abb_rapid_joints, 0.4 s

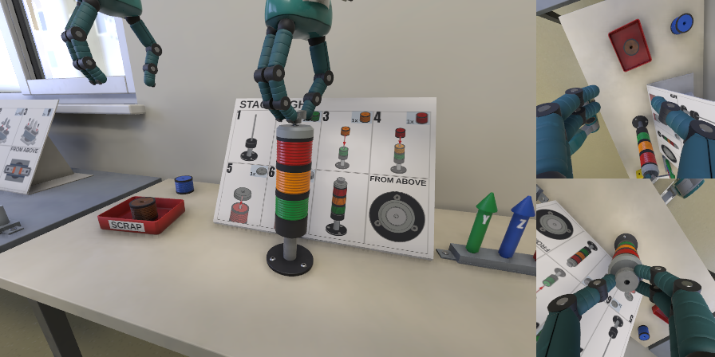R joints 125 26 -78 72 104 -91 -68, 501 83 247, 0 0 -100, -78 62 0, 21, tips 0 -19 145, 12 18 146, -12 18 146. L joints 109 88 -68 94 -76 101 14, 502 372 298, 0 0 -100, 95 -31 0, 63, tips 0 41 145, 12 -40 146, -12 -39 146. Torso joints 413. Base. Head 17 19. Camera 189 27 255, 90 28 -32, 29 -96 0
T_ROB_R: MoveAbsJ [125.3,25.7,-78.5,72.3,103.5,-91.3,-67.7], vmax, fine, tool0;
T_ROB_R: g_MoveTo 20.5;
T_ROB_R: Set_thumb [0.0,-19.3,144.8];
T_ROB_R: Set_index [11.5,18.2,146.4];
T_ROB_R: Set_middle [-11.5,18.5,146.4];
T_ROB_L: MoveAbsJ [108.5,88.4,-67.7,93.5,-76.1,100.9,14.3], vmax, fine, tool0;
T_ROB_L: g_MoveTo 63.3;
T_ROB_L: Set_thumb [0.0,40.8,145.4];
T_ROB_L: Set_index [11.5,-39.7,146.4];
T_ROB_L: Set_middle [-11.5,-39.5,146.5];
Set_torso [412.7];
Set_base [0.0,0.0,0.0];
Set_head [17.0,18.9];

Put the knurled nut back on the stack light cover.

T_ROB_R: MoveAbsJ [127.5,26.5,-82.5,72.9,107.0,-88.2,-12.8], vmax, fine, tool0;
T_ROB_R: g_MoveTo 6.0;
T_ROB_R: Set_thumb [0.0,-7.5,140.1];
T_ROB_R: Set_index [11.5,9.0,143.4];
T_ROB_R: Set_middle [-11.5,8.8,143.5];
T_ROB_L: MoveAbsJ [108.4,88.3,-67.7,93.5,-76.1,100.9,14.2], vmax, fine, tool0;
T_ROB_L: Set_thumb [0.0,40.4,145.4];
T_ROB_L: Set_index [11.5,-39.4,146.4];
T_ROB_L: Set_middle [-11.5,-39.7,146.5];
Set_base [0.1,0.0,0.0];
